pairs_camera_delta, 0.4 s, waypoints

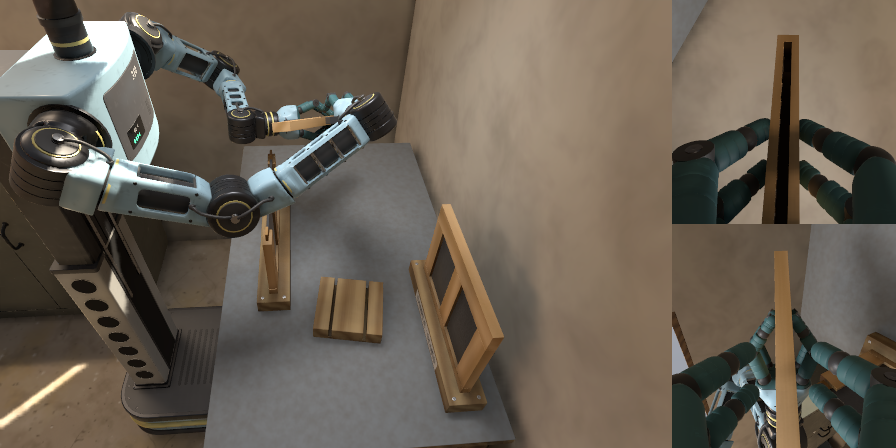R -1 -242 953, -32 -21 92, 8 97 25, 40, tips 19 -28 131, 19 28 131, -19 28 131, -19 -28 131. L -21 -269 1059, 94 -15 30, -7 -97 -25, 13, tips 18 15 130, 19 -14 130, -19 -15 130, -19 14 130. Base. Camera 880, 3 -70 -71

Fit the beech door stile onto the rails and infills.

R: position x=-11 y=-1 z=+10 rotation rx=+1.0 ry=+0.5 rz=-0.4 grip=-19 thumb thumb_x=+0 thumb_y=+6 thumb_z=-1 index index_x=+0 index_y=-7 index_z=-1 middle middle_x=+0 middle_y=-7 middle_z=-1 ring ring_x=+0 ring_y=+7 ring_z=-1 | L: position x=+0 y=+0 z=+0 rotation rx=-0.1 ry=-0.1 rz=+0.0 grip=-13 thumb thumb_x=+0 thumb_y=-24 thumb_z=-12 index index_x=+0 index_y=+39 index_z=-28 middle middle_x=+0 middle_y=+39 middle_z=-28 ring ring_x=+0 ring_y=-38 ring_z=-27 | base forward=+0 left=+0 turn_left=+0.0
